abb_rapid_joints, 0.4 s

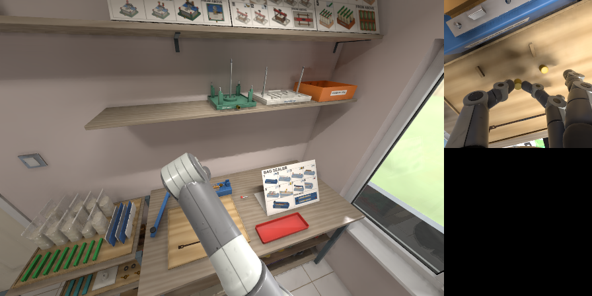R joints -30 49 -32 98 22 50 82, 625 62 66, 0 0 -100, -42 -91 0, 12, tips 0 -19 175, 30 98 175, 0 16 177, -30 95 176. Torso joints 795. Base. Camera 26 131 886, 81 -25 -53, -29 -96 0
MoveAbsJ [-30.1,49.1,-31.8,98.3,22.2,50.2,82.1], vmax, fine, tool0;
g_MoveTo 11.7;
Set_thumb [0.0,-18.6,175.2];
Set_index [30.3,97.7,175.4];
Set_middle [0.0,16.3,177.4];
Set_ring [-30.3,94.9,176.1];
Set_torso [794.8];
Set_base [0.0,0.0,0.0];

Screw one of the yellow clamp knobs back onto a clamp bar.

MoveAbsJ [-30.9,45.3,-34.6,95.8,16.6,57.5,82.0], vmax, fine, tool0;
g_MoveTo 0.0;
Set_thumb [0.0,-5.0,169.3];
Set_index [30.3,97.3,175.7];
Set_middle [0.0,-5.4,167.9];
Set_ring [-30.3,95.0,176.1];
